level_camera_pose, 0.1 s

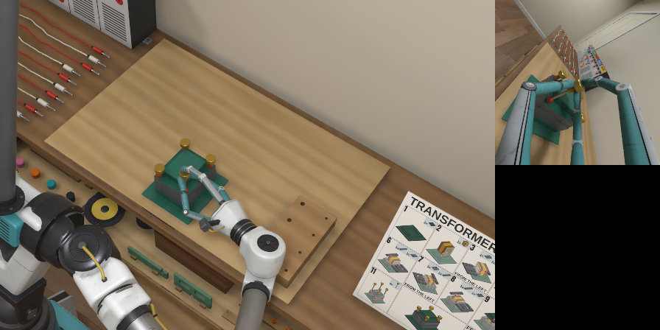R -60 1383 988, -63 11 77, 63 -50 59, 12, tips 0 -11 197, 12 7 199, -10 5 198. Base. Camera 2343, 5 80 59, 100 -6 0
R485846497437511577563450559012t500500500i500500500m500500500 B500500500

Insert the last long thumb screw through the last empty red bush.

R485848497437511577563449559000t501511496i478488490m518494493
